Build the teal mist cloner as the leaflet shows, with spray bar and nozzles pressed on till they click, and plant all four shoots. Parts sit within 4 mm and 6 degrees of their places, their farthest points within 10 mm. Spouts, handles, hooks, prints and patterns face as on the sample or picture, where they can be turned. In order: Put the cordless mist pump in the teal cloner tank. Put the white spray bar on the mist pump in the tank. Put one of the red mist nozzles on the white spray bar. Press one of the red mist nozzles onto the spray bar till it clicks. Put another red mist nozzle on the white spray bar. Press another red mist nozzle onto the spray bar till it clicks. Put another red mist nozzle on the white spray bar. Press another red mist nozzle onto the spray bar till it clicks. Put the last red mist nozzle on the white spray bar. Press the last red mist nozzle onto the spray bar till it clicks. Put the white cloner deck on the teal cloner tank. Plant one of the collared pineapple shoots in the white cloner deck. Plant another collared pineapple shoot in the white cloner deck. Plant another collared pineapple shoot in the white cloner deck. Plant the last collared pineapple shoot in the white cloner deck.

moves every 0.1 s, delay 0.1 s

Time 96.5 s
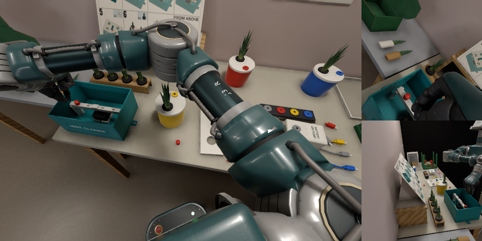C557 R407596330500600500475500597000t515544624i524550626m506551625r490541560l478541554e496551323 E478557

Rt501501499i500499499m500499499r500500499l501500499
Rt501502499i500498499r500499501l501500501
Ri500498499r500499502l500499502
B500501499
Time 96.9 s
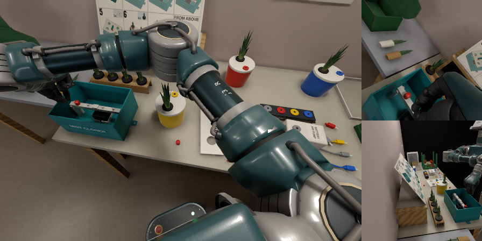C557 R407596330500600500475500597000t515543624i524550625m506551625r490541559l479541553e497551323 E478557

Ri499498499r500500501 B501506493
B503515481
B505526466
B507537453
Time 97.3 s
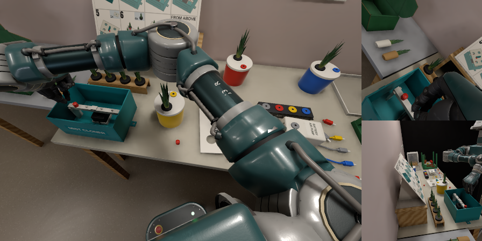C557 R407596330500600500475500597000t515543624i524550625m506551625r490541560l478540554e495551323 E478557

B510546443
B512552435
B513556429
B513558425
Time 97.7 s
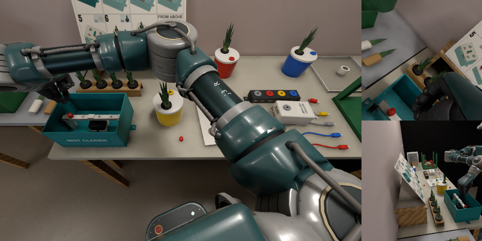C557 R407597330500600500475500597000t515543624i524550625m506551625r490541560l478540554e496551323 E478557

B514558425
B513556427
B512553432
B510547440
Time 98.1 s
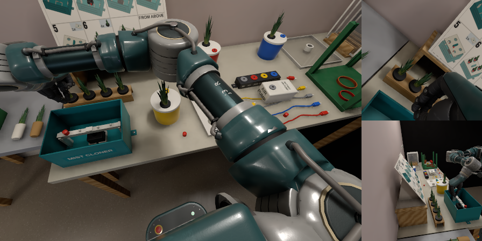C557 R408597330500600500475500597000t515543624i524550625m506551625r490541560l478540554e497551324 E478557

B509539450
B506530462
B504520474
B502509488
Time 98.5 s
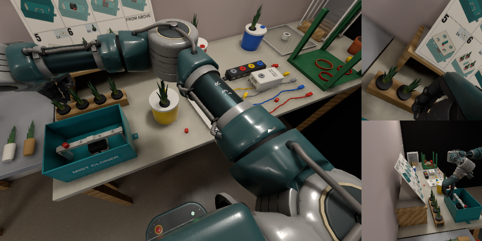C557 R408597330500600500475500597000t515543624i524550625m506551625r490541560l478540554e498551323 E478557

hold
hold
hold
hold
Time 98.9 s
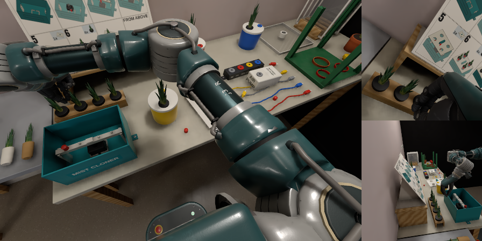C557 R407596330500600500475500597000t515543624i524550625m506551625r490541560l478540554e496551323 E478557

hold
R503491501500499500500i499499500r500500501l501500501 B500500500
R509482504500498500500t500497500i500504500m500504500r500500502l501500502
R522479512500497500500t500489501i500511501m500511501r500499505l500500503
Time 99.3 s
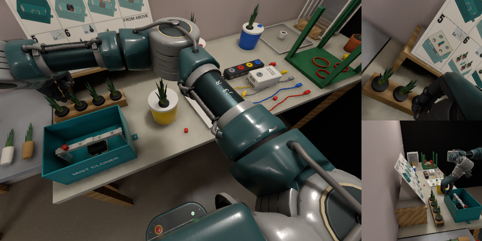C557 R409594330500600500474500597000t515543624i524551625m506551625r490541561l479540555e497550323 E478557

R535484519500496500500t500486501i501515501m500513501r500499505l500500503
R544492525500495500500i500511500m500510500r500499503e547496518
R548499527500495500500r500500502l500500502
R548503527500496500500
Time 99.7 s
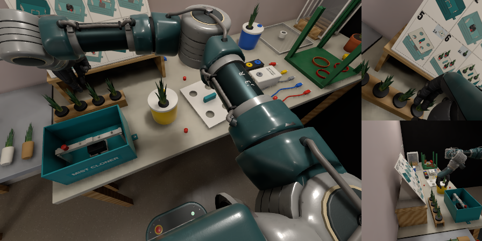C557 R424589339500600500468500595020t515530625i524565626m506564625r490540565l478540558e512547329 E478557

R548505527500497500500l500499501
R547506527500496500500e552505505
R548506527500496500500
R548505526500496500500
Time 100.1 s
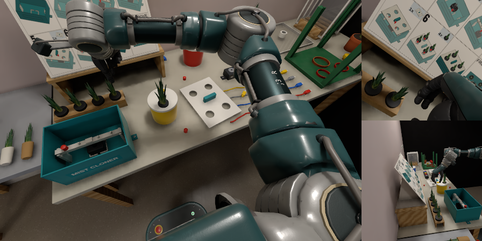C557 R444591351500600500462500593022t515528625i524565625m506565625r490540566l478539559e535549333 E478557

R548506524500496499500
R549505523501496499500e550504491
R550506522501496500500e549503488
R551506520500496500500e547505485
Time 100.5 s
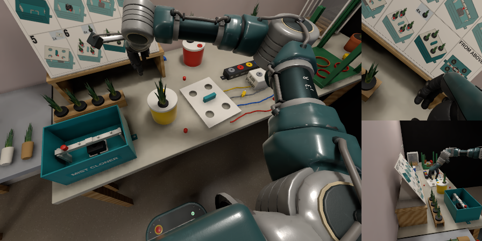C557 R465593362500600500457500590022t515528625i524565625m506565625r490540566l478539559e557552331 E478557

R551506518500497500500e547504482
R552505516500496500500
R552505514500496500500
R553505512500496500500
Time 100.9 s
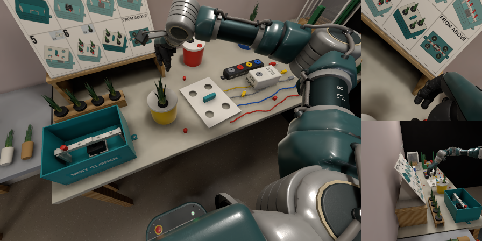C557 R488596371500600500451500587022t515528625i524565625m506565625r490540566l478539559e577553323 E478557

R554506510500496499500
R554506508500496499500
R554506506500496500500
R554505504500496500500
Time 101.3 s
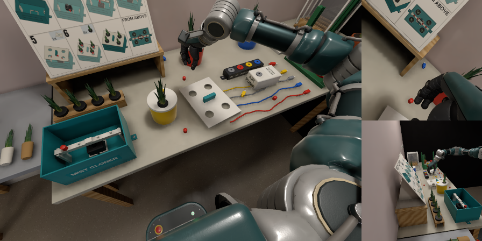C557 R511599376500600500446500584022t515528625i524565625m506565625r490540566l478539559e593555312 E478557

R555506501500496500500
R555505499500496500500
R555505497500496500500
R554505495500496500500
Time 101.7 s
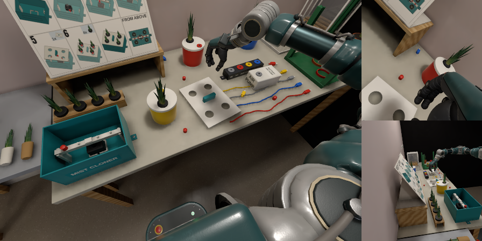C557 R535602377500600500441500581022t515528625i524565625m506565625r490540566l478539559e605555299 E478557

R554506494500496499500
R554505492501496499500
R554505490500496500500
R554505489500496500500
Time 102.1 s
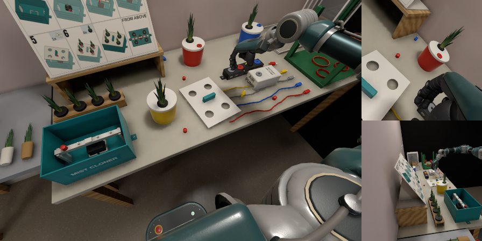C557 R559604374500600500437500578022t515528625i524565625m506565625r490540566l478539559e613553285 E478557

R554507489500496500500
R553509489500496500500
R553512489500495499500e506500485
R551516489500495499500e504502490
